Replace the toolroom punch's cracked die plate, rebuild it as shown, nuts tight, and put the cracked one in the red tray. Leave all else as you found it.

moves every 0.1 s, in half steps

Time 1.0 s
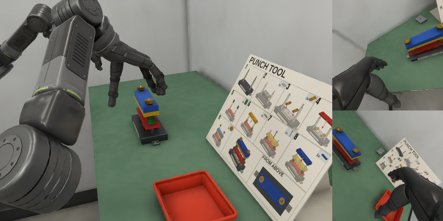C524 R474557409500600500581500559096t515488623i521606624m504606625r487607622l472604602e449551328 L416566504500600500419500441096t515512623i521394624m504394625r487393622l472396602e330557511

R498498498 L498498498
hold
Li501500500r500511501l500502501
Li502500500m501500500r500542494l502524507
L498498500i502500500m502500500r502563467l506554496
Lr503551448l507561468
Ll504538454
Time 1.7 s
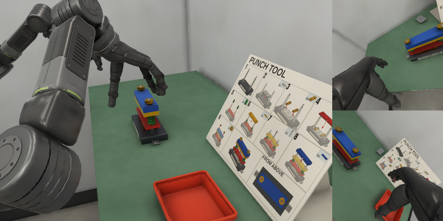C524 R474557409500600500581500559096t515488623i521606624m504606625r487607622l472604602e449551328 L416566504500600500419500441096t515512623i523394624m506394625r489457591l477450598e330557511

Ll502511463
Ll500500484
Li501502501r500500495l501500494
Lt500494501i501509501m500506500l500500498
Lt500489501i500514501m500512500
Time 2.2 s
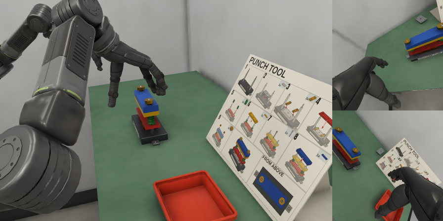C524 R474557409500600500581500559096t515488623i521606624m504606625r487607622l472604602e449551328 L416566505500600500419500441096t515511623i524398625m506395625r490460567l479461560e330557511

Lt500489501i500512500m500512500
Lt500488500i500510500m500512500
Lt500487500i500511500m500512500
Lt500487500i500512500m500512500
Lt500487500i500510500m500512500
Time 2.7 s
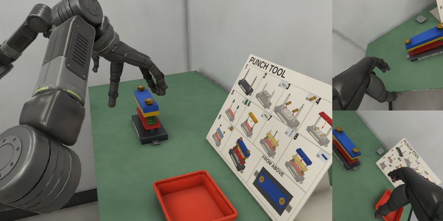C524 R474557409500600500581500559096t515488623i521606624m504606625r487607622l472604602e449551328 L416566505500600500419500441063t515493624i524416626m506413625r490460566l479461560e330557511

Lt500492500i500503500m500503500r500499499l500500499
Lt502473495i499512498m500512497r500500498l500499498
Lt500499500i500501500m500503500r500499500l501500500
Lt500490498i500507499m500508499r500500499l501500500
Lt499512502i501495501m500497502r500500501l500500501
